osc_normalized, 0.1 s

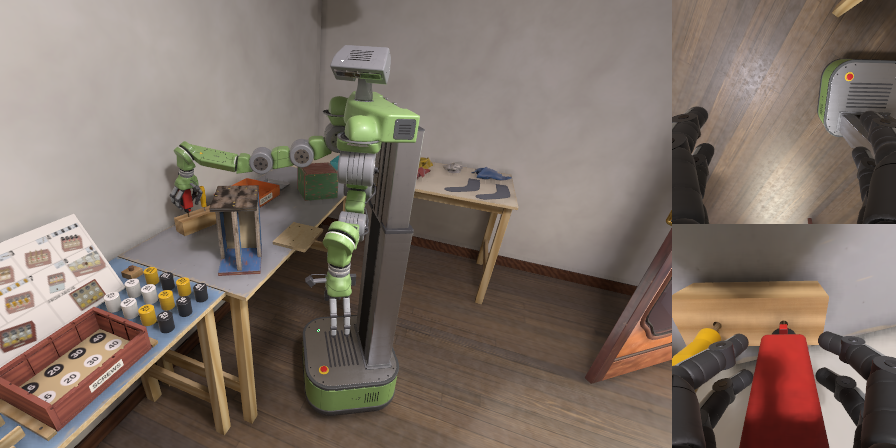R 749 -281 941, 17 -17 -97, 72 70 0, 60, tips 18 -38 146, 18 38 146, -18 38 147, -18 -38 146. L 173 474 923, 0 0 -100, 0 -100 0, 126, tips 18 74 147, 18 -74 147, -18 -74 147, -18 74 147. Base. Camera 321 1221 1620, -15 -87 -47, -99 15 5

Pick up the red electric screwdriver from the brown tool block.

[0.000, 0.000, 0.000, 0.000, 0.000, 0.000, 0.20, 0.000, 0.006, 0.000, 0.000, -0.006, 0.000, 0.000, 0.000, 0.000, 0.000, 0.006, 0.000, 0.000, 0.000, 0.000, 0.000, 0.000, 0.000, -1.00, 0.000, 0.000, 0.000, 0.000, 0.000, 0.000, 0.000, 0.000, 0.000, 0.000, 0.000, 0.000, 0.000, 0.000, 0.000]
